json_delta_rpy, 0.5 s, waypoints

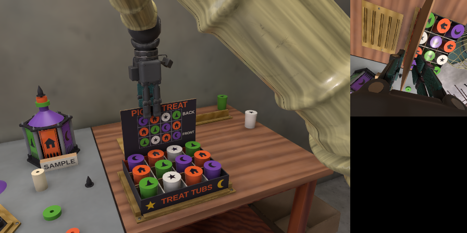R 575 -553 1007, 0 0 -100, -65 76 0, 30. Base. Camera 288 124 1302, 27 -87 -40, -96 -29 -1

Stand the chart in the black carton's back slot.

{"arm": {"position": {"x": -3.7, "y": 5.2, "z": 56.0}, "rotation": {"roll": 0.6, "pitch": -0.4, "yaw": 0.5}}, "base": {"forward": -0.3, "left": 0.0, "turn_left": 0.0}}
